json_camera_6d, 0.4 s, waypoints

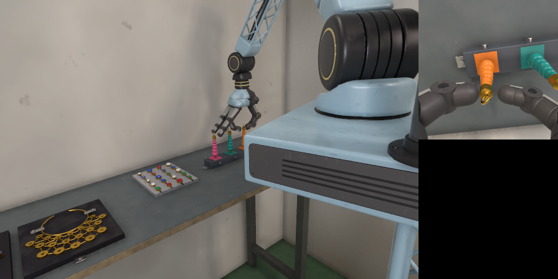R 145 -43 1191, 7 95 32, -90 19 -38, 20, tips 0 -23 158, 30 125 157, 0 21 160, -30 122 159. Base. Camera 457, -7 -95 -31
{"arm": {"position": [0.145, -0.043, 1.191], "rotation": [0.422, 0.260, -0.868, -0.904, 0.192, -0.382], "gripper": 0.020, "thumb": [0.000, -0.023, 0.158], "index": [0.030, 0.125, 0.157], "middle": [0.000, 0.021, 0.160], "ring": [-0.030, 0.122, 0.159]}, "base": [0.000, 0.000, 0.000]}

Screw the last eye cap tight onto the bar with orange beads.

{"arm": {"position": [0.146, -0.043, 1.190], "rotation": [0.961, 0.025, -0.276, -0.269, 0.320, -0.908], "gripper": 0.020, "thumb": [0.000, -0.023, 0.158], "index": [0.030, 0.124, 0.157], "middle": [0.000, 0.020, 0.160], "ring": [-0.030, 0.126, 0.156]}, "base": [0.000, 0.000, -0.001]}
